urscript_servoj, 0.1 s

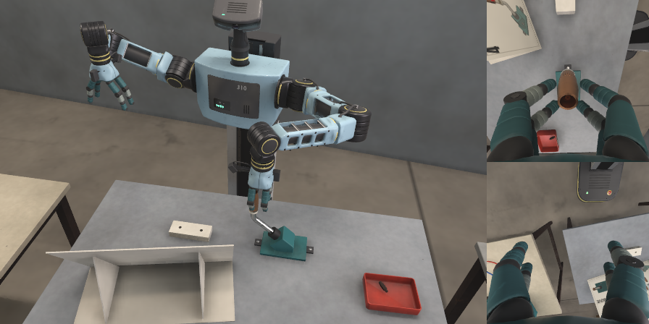R joints 152 70 -116 107 -60 115 129, 363 -333 327, 0 0 -100, 0 100 0, 112, tips 19 -66 131, 19 66 131, -19 66 131, -19 -66 131. L joints 106 50 -93 95 -79 98 -126, 493 232 187, 0 0 -100, -99 -14 0, 33, tips 19 25 131, 19 -25 131, -19 -21 130, -19 21 130. Torso joints 670. Base. Camera 1244 455 972, -73 -27 -63, -35 94 1
servoj([2.6570, 1.2183, -2.0301, 1.8745, -1.0499, 2.0066, 2.2583]) # right
rq_move(0) # right
set_thumb([0.019, -0.066, 0.131]) # right
set_index([0.019, 0.066, 0.131]) # right
set_middle([-0.019, 0.066, 0.131]) # right
set_ring([-0.019, -0.066, 0.131]) # right
servoj([1.8453, 0.8743, -1.6233, 1.6615, -1.3787, 1.7093, -2.2066]) # left
rq_move(179) # left
set_thumb([0.019, 0.025, 0.131]) # left
set_index([0.019, -0.025, 0.131]) # left
set_middle([-0.019, -0.021, 0.130]) # left
set_ring([-0.019, 0.021, 0.130]) # left
set_torso([0.670])
set_base([0.000, 0.000, 0.0000])

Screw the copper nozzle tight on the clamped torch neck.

servoj([1.8550, 0.8826, -1.6299, 1.6859, -1.3708, 1.7066, -1.8653]) # left
rq_move(180) # left
set_index([0.019, -0.024, 0.131]) # left
set_middle([-0.019, -0.024, 0.131]) # left
set_ring([-0.019, 0.024, 0.131]) # left
set_base([0.000, 0.000, -0.0001])
